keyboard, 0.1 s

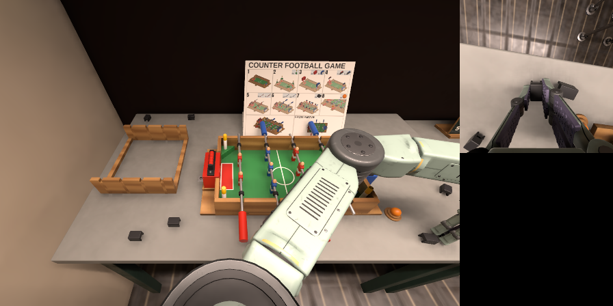R 595 527 203, 0 100 0, -99 0 -16, 20. Base. Head 0 46. Camera 548, 0 72 69, 100 0 0

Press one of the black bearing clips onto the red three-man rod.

> a5 r12 q1 x20
